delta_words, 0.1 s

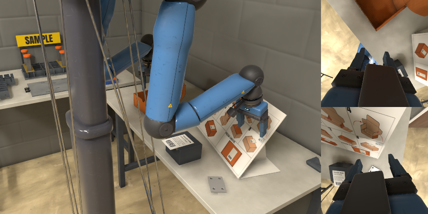R 342 508 875, 24 95 22, 67 1 -74, 79. L -33 509 1229, 4 99 15, 97 0 -26, 56. Base. Camera 725, 1 44 90, 100 -3 0

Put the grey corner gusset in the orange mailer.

R left 1 away 1 tipaway 0 L left 1 away 1 tipaway 0 B504456500
